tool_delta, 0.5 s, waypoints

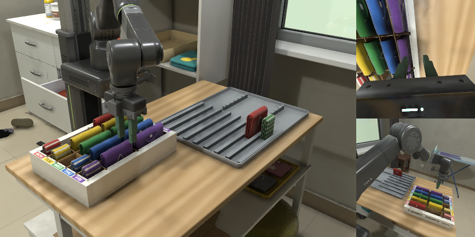R -134 489 858, 0 100 0, 78 0 -63, 34. Base. Camera 638, 0 45 89, 100 -1 0

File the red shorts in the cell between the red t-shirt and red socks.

R685559498500500502500 B500500500
